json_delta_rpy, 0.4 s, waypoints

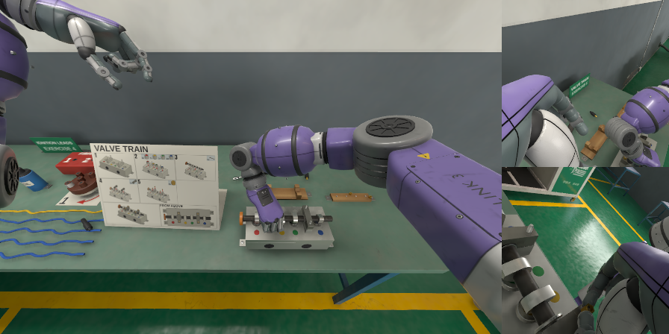R 372 -57 109, -4 -2 -100, -87 -49 5, 0, tips 17 36 105, 19 56 108, 6 43 72, -10 40 64. L 461 224 488, -40 -49 -77, -77 64 0, 25, tips 15 -19 125, 15 -75 125, 6 -43 74, -10 -40 66. Base. Head 0 42. Camera 116 0 576, 74 0 -67, 0 -100 0

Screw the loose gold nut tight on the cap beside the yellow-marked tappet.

{"right": {"position": {"x": 1.8, "y": 0.8, "z": -0.1}, "rotation": {"roll": -0.1, "pitch": 0.0, "yaw": -20.6}, "thumb": {"thumb_x": 1.1, "thumb_y": 7.1, "thumb_z": -3.2}, "index": {"index_x": 2.0, "index_y": -10.0, "index_z": -5.0}, "middle": {"middle_x": 0.0, "middle_y": 0.0, "middle_z": -4.4}, "ring": {"ring_x": 0.0, "ring_y": 0.0, "ring_z": -4.6}}, "left": {"position": {"x": 0.1, "y": 0.1, "z": 0.0}, "thumb": {"thumb_x": 0.1, "thumb_y": -0.1, "thumb_z": 0.0}, "index": {"index_x": -0.1, "index_y": 0.2, "index_z": 0.0}, "middle": {"middle_x": 0.0, "middle_y": -0.1, "middle_z": 0.2}, "ring": {"ring_x": 0.0, "ring_y": 0.0, "ring_z": 0.1}}, "base": {"forward": 0.0, "left": -0.2, "turn_left": 0.0}, "head": {"pan": -0.1, "tilt": -0.1}}
